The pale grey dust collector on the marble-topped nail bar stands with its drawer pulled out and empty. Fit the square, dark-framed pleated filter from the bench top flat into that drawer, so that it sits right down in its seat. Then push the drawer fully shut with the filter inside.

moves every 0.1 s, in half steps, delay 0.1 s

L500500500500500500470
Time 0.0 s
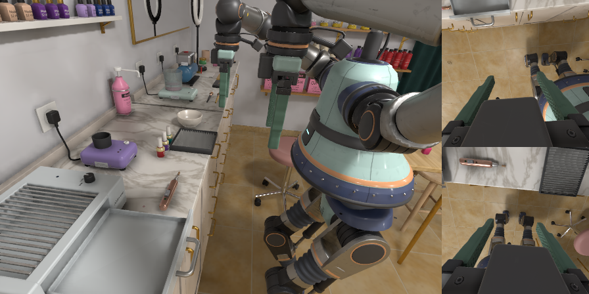C530 R507562423500600499512501599080e540514486 L527552352499600500512500599080e577504301

L502502502504496498500
L506506504508492494500
L512512505513486487500
L516516507519480483500
L518516509523476481500
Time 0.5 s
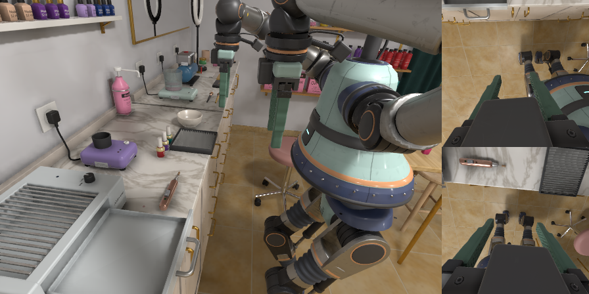C530 R507562423500600499512501599080e540514486 L529553353506600508504492600050e576506300

L519514511523476479500
L517512511523476477500
L517510511523476477500
L517508511521478477500
L515508511521478477500
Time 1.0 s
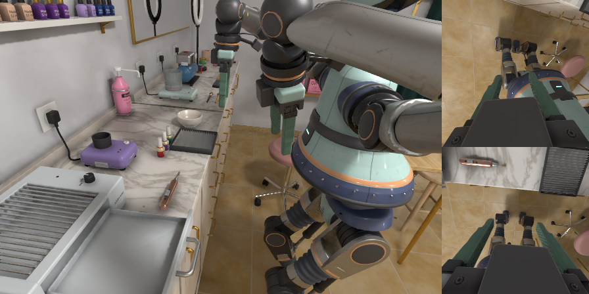C530 R507562423500600499512501599080e540514486 L534557356521592532478472594050e576516294

L513506511521476477500
L511504511519476475500
L511504511519478475500
L509504512519478475500
L507504514519478473500
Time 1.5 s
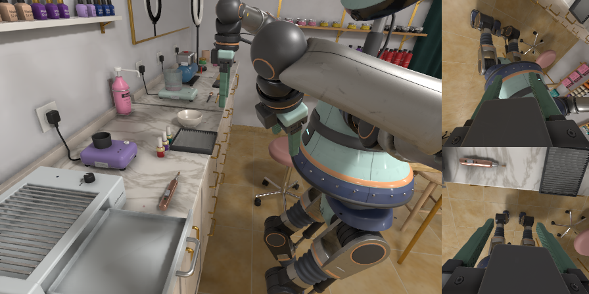C530 R507562423500600499512501599080e540514486 L537558359531578554452463580050e577528289

L503504514519476473500
L501506516517478475500
L499506516517478475500e478622501
L497506516517478473500e482622509
L495508516517476473500e499598512
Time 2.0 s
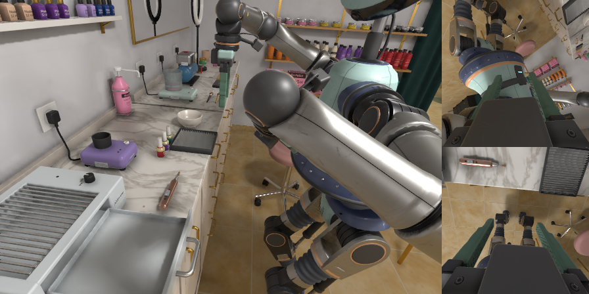C530 R507562423500600499512501599080e540514486 L537560363534559573428466560050e574551287

L493510518517476473500e511572511
L491510520517478473500e513558511
L487512523517478471500
L485514523515478471500
L485516525515478471500
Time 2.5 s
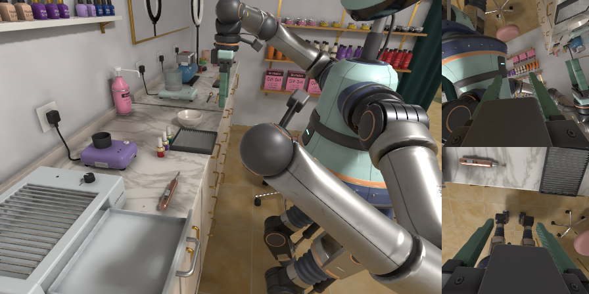C530 R507562423500600499512501599080e540514486 L534563368529537588410480538050e575571290

L483516529515478473500
L481520531515476473500
L480522533515476471500
L478522535515478471500
L476524539515476471500
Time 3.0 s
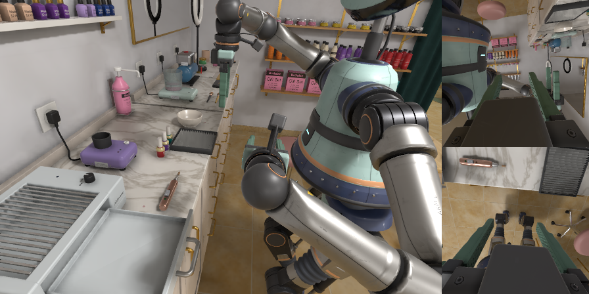C530 R507562423500600499512501599080e540514486 L529568376517518597401502517050e581582293

L476526541515476471500
L476526543515478471500
L472528545513478471500
L472526549513478473500
L471526553515476471500
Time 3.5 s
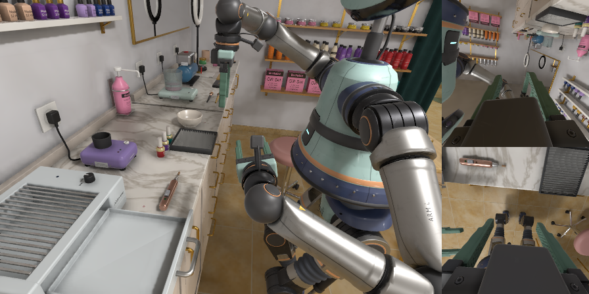C530 R507562423500600499512501599080e540514486 L522575388499503600404528498050e586589297

L471526555515476471500
L469526560515478471500
L467522562515480471500
L465522566515480471500
L463522572515480469500
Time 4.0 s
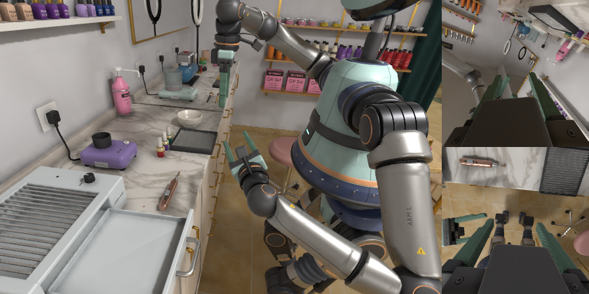C530 R507562423500600499512501599080e540514486 L514583404477492597417554485050e585597304

L462522576512480467500
L460524580512482465500
L462524576510484467500
L463524572507488470500
L463524570505490470500e383452514
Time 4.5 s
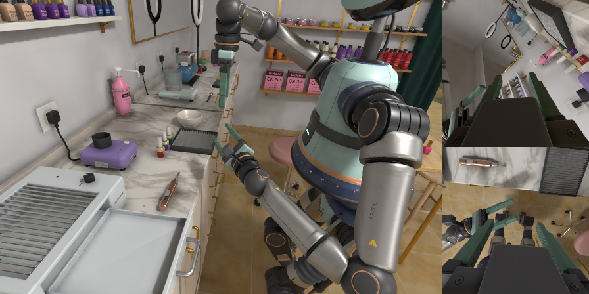C530 R507562423500600499512501599080e540514486 L503589425459490591440578481050e571602312

L459532566502488468500e385452530
L455540568498488466500e394460547
L451540566496488464500e411468558
L453540564494488462500e423470564
L459540556494488462500e435470561
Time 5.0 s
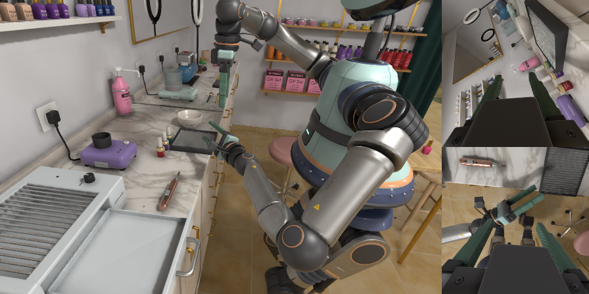C530 R507562423500600499512501599080e540514486 L491598443447503585469592478050e543593322

L462540548494488464500
L466538542492486462500
L472536539490486462500
L478536537490488462500
L486534533490490464500
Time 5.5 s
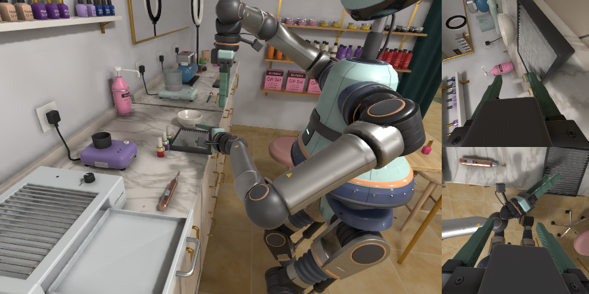C530 R507562423500600499512501599080e540514486 L482608456442527577505595470050e528585338

L491526526493492472500
L497520520493494478500
L500512510495496488500
hold
hold
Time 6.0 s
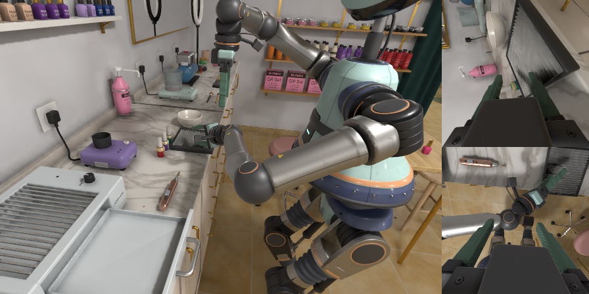C530 R507562423500600499512501599080e540514486 L480613461445542572525591467049e522578348

L506508498
L512510497
L524510495
L530510493
L528510493
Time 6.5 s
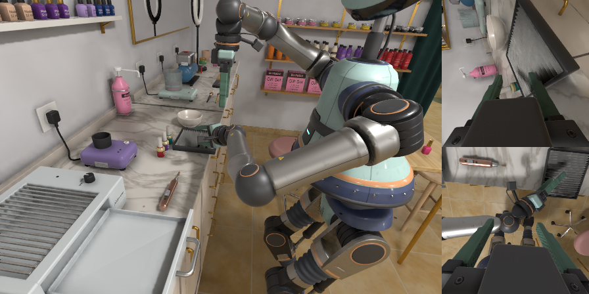C530 R507562423500600499512501599080e540514486 L483613461445541572525591467048e523579348

L522506495500500498500
L516492493504500500500
L515478489508500506500
L528472467515500511500
L545482444521500515500
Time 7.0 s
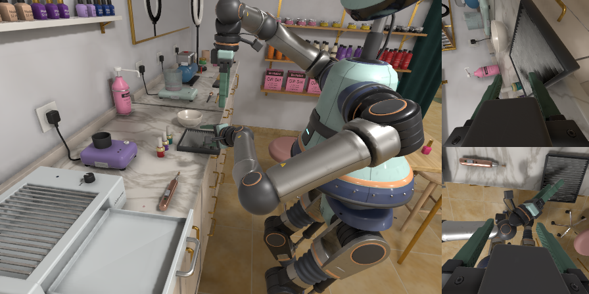C530 R507562423500600499512501599080e540514486 L489610458443537574522593470050e525582345

L551496435525500517500
L549510442525500517500e585564432
L532532460523500517500e588566458
L517556477521498515500e595576483
L509564488519498513500e600576503
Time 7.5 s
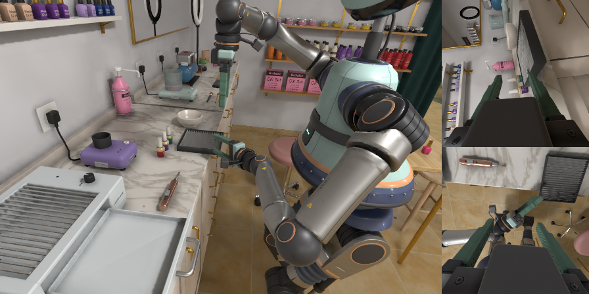C530 R507562423500600499512501599080e540514486 L500614445440513579508599490050e543597328

L506552492515500513500e585558514
L504536496510500510500e553534513
L504518500e520514507
L502504500e504504502
hold
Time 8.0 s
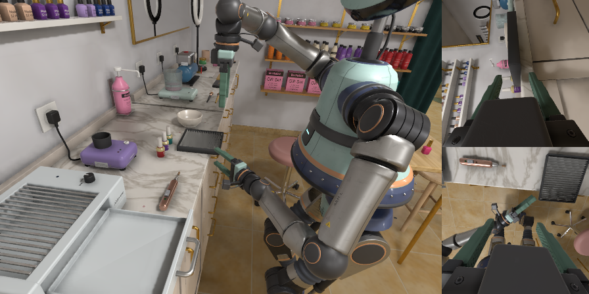C530 R507562423500600499512501599080e540514486 L502624443439501579501600500050e561610330

hold
hold
L499498512500500502494
L497498524
L496500538
L494502546
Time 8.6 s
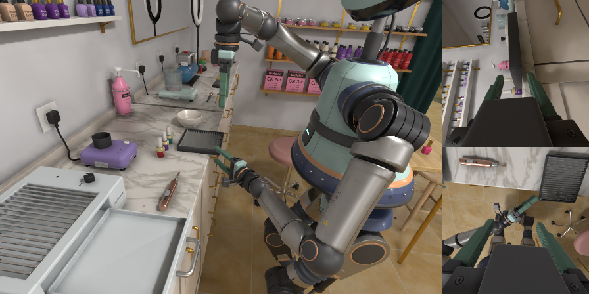C530 R507562423500600499512501599080e540514486 L501624447439500579500600500044e560611332

L496500540
L497500528
L499500514
hold
L500500500
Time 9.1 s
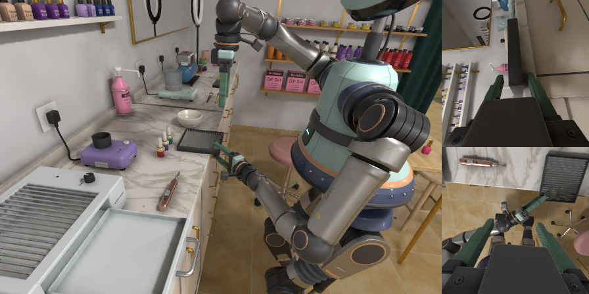C530 R507562423500600499512501599080e540514486 L500624454439500579500600500044e559613340

L500500500500500502472
hold
hold
hold
hold
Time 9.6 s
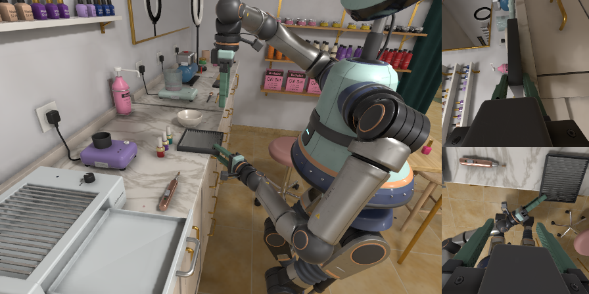C530 R507562423500600499512501599080e540514486 L500624454439499579499600500024e559613340

hold
hold
hold
L500488498500500500490
L498474496
L497452484
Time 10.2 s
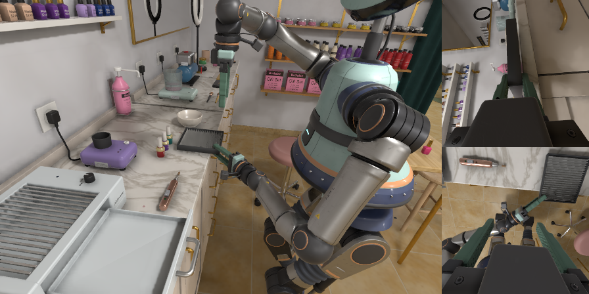C530 R507562423500600499512501599080e540514486 L500623454439500579500600500023e559613340

L499432472502496500500
L498418458502494500500
L497412448500492500500
L495422442500488502500e474458451
L489442444502482502500e490472464
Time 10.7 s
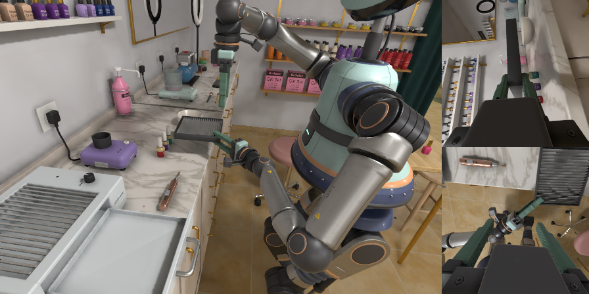C530 R507562423500600499512501599080e540514486 L499603444435500576500600499023e552605330

L483466445502474500500e509494484
L477486447500468500500
L469496447500464500500
L462496450502462500500
L460500452502462500500
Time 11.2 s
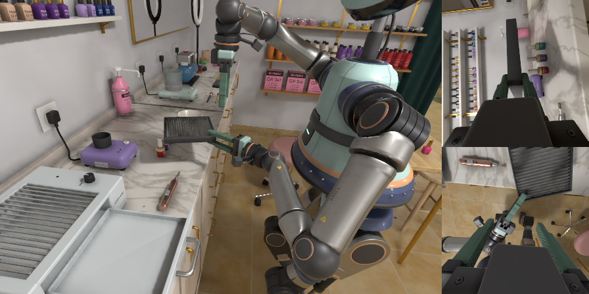C530 R507562423500600499512501599080e540514486 L494597429417500555500600499023e553604326

L460500450500462500500
L466498452500464502500
L470500451500464500500
L473500449500462500500e503516530
L479498449500462500500e502514532
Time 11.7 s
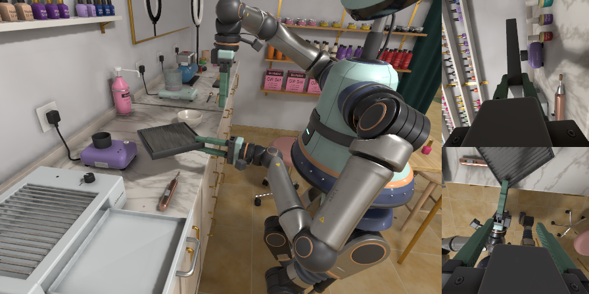C530 R507562423500600499512501599080e540514486 L484597415403500523500600500023e556609332

L487498449500462502500e506514532
L493498446500462500500
L499500446500464500500
L503500446502464500500
L505500444500462500500
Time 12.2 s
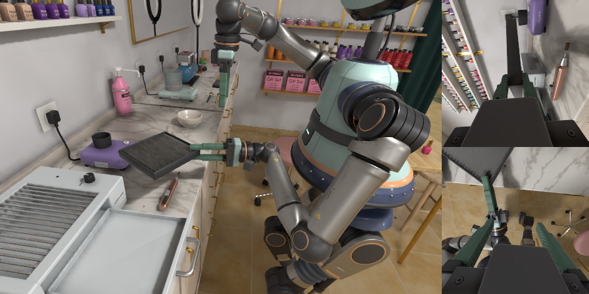C530 R507562423500600499512501599080e540514486 L482596401401500488500600500023e558613340

L507498444500462500500
L503498444500462500500
L495500444500464500500
L481500443500466500500e499504528
L471500439502466500500e499504526
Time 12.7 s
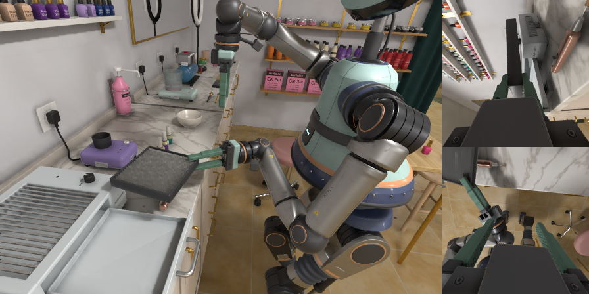C530 R507562423500600499512501599080e540514486 L483596386411500455500600500023e559615348

L473506433504474500500
L476510427508484500500
L482520423510492500500
L489526432510498500500
L494536454506500500500
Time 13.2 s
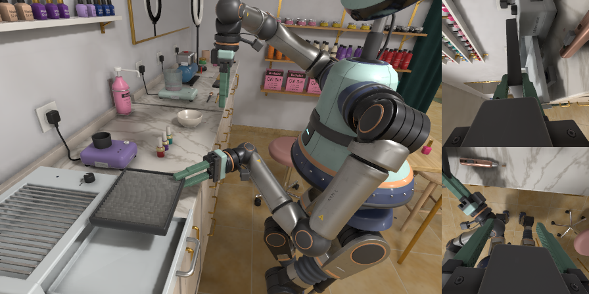C530 R507562423500600499512501599080e540514486 L476599366420505440501600507023e560615346

L497540480504500500500
L498534494
L500524498
hold
hold
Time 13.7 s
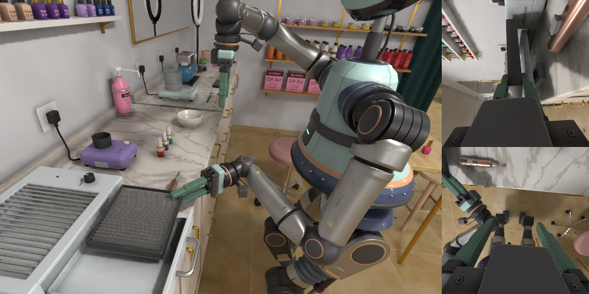C530 R507562423500600499512501599080e540514486 L476608362420506440501600509023e564616341

hold
L500502500
L500506500
L502508500
L502508500
L500508500
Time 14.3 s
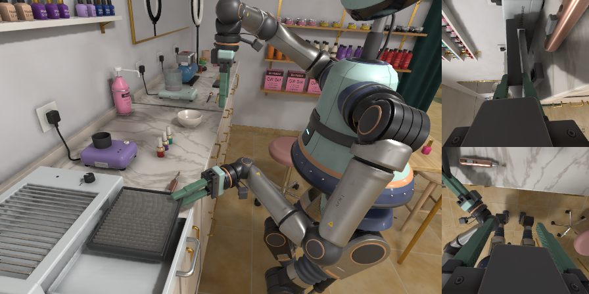C530 R507562423500600499512501599080e540514486 L476609362420506440501600509023e565616341

L500508500
L500508500
L500508500
L500500500
hold
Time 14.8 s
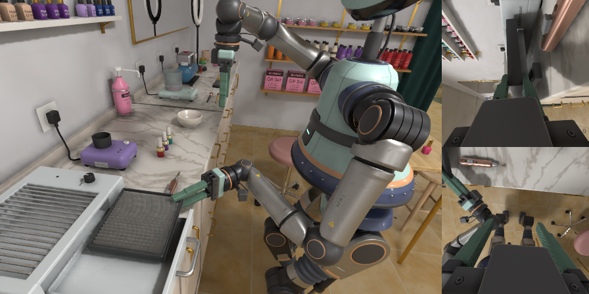C530 R507562423500600499512501599080e540514486 L476610362420505440500600508023e565616341

hold
hold
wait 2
L500500500500500500515
hold
hold
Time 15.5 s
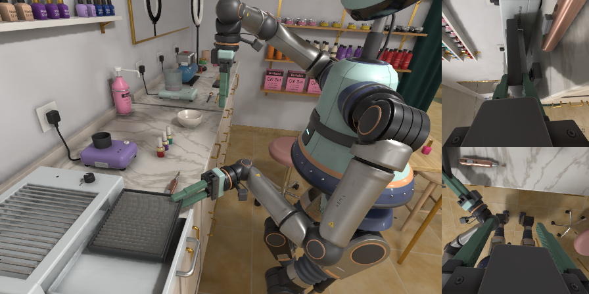C530 R507562423500600499512501599080e540514486 L476610362420506440501600509029e565616341

hold
L496500508
L480500535
L465498556
L457496556
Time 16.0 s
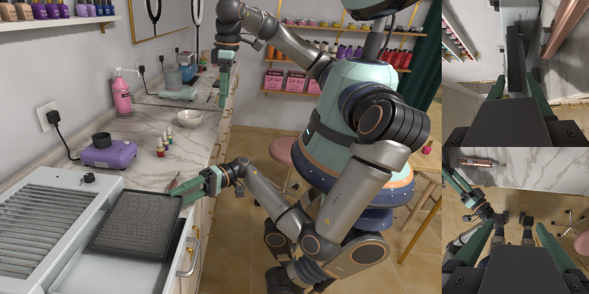C530 R507562423500600499512501599080e540514486 L473610367420506440501600509038e564616344

L456490540
L455474522
L458464504
L471476483
L488494467
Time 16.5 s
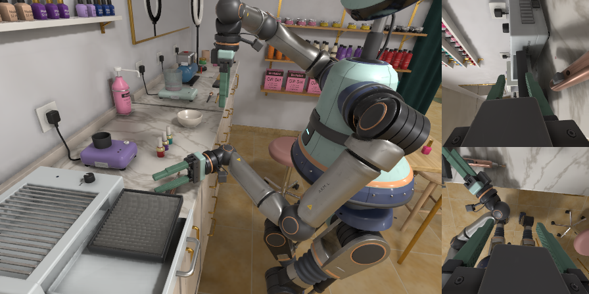C530 R507562423500600499512501599080e540514486 L462604373420506440501600509038e554613355

L496500450
L493500444
L493500442
L494502450
L494500458e502494464
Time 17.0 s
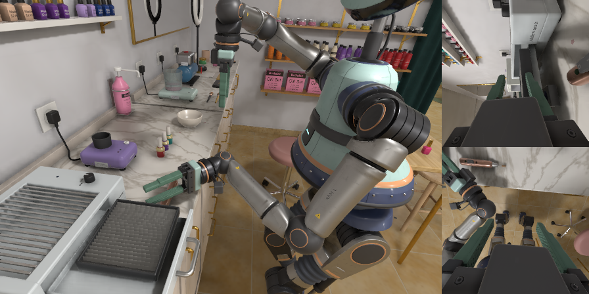C530 R507562423500600499512501599080e540514486 L460604360420506440501600509038e555613346

L497500472
L499500488
hold
hold
L502486502500500500462
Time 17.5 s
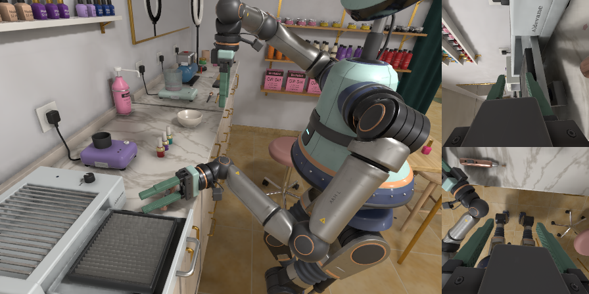C530 R507562423500600499512501599080e540514486 L459604355420506440501600509038e556612340

L506472502500500498500
L525468489502502494500
L549472470504504492500
L570488451503504488500
L583500438505504484500
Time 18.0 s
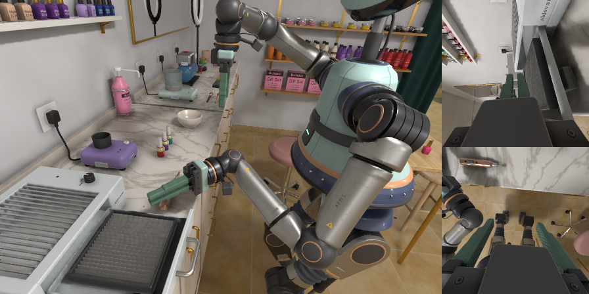C530 R507562423500600499512501599080e540514486 L467598351419511442506599511003e559612336

L589504434507504482500
L589504436507504484500e572472416
L589506436505504484500
L587510436505504484500
L573524446505504486500
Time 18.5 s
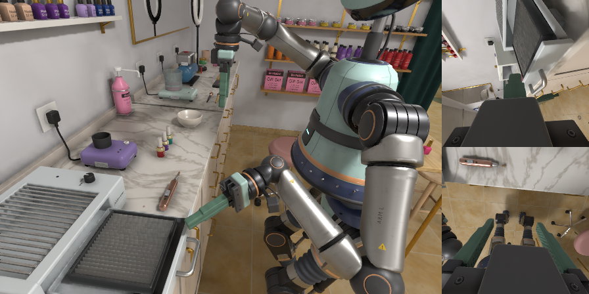C530 R507562423500600499512501599080e540514486 L491599334420527447522596516000e578606315

L554540461506502490500
L527556479
L502560494500498498500
L478544503
L458518506
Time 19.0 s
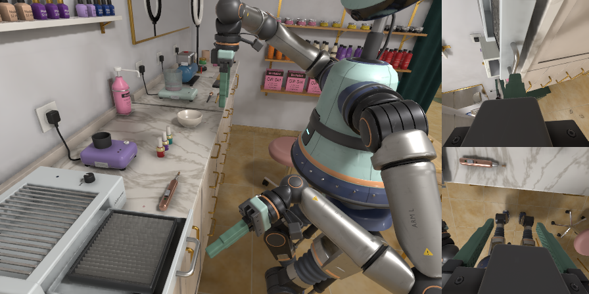C530 R507562423500600499512501599080e540514486 L499611327421534449529594518000e594598304

L440506509
L428502510
L416500512
L408498512
L409498514500502500500
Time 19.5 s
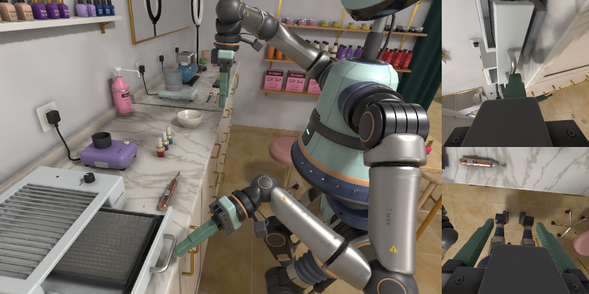C530 R507562423500600499512501599080e540514486 L481612330421534449529594518000e581605312

L408500512
L410502512
L410500512
L418498512e437492531
L432500511
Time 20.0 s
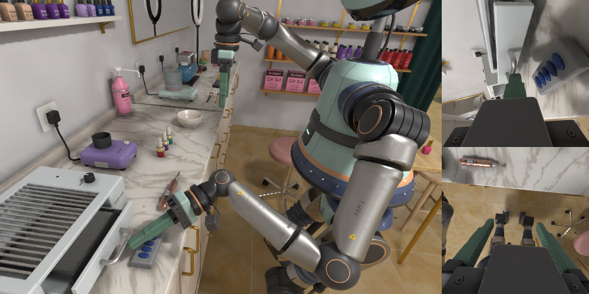C530 R507562423500600499512501599080e540514486 L456612333421534449529594518000e563607323

L454500508
L472500503
hold
L496502500
hold
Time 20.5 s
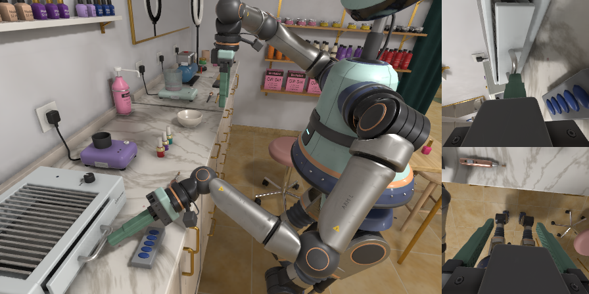C530 R507562423500600499512501599080e540514486 L448612334421534449529594518000e554606328

hold
L498500500
L496500500
L492500502
L490500502
L488500501
L486500501
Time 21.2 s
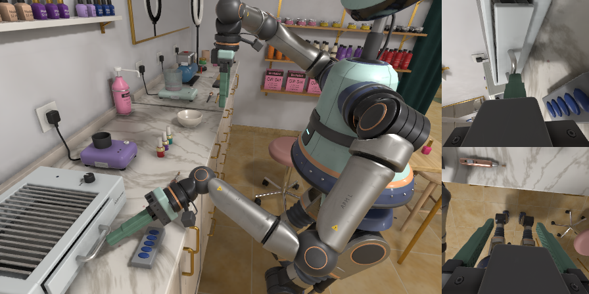C530 R507562423500600499512501599080e540514486 L447612334421534449529594518000e553606328

L500502500
hold
L498502498
hold
hold
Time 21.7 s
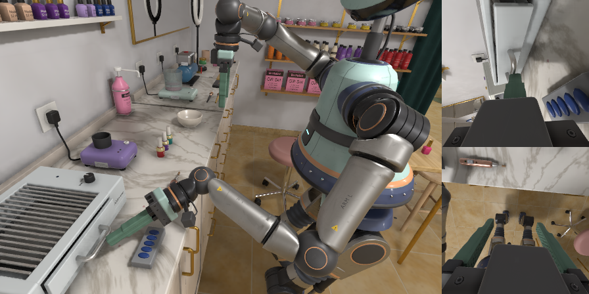C530 R507562423500600499512501599080e540514486 L447612334421534449529594518000e554606328

hold
L512498497
L528494495500502500540
L554480491500500500540
L570464489500500500540
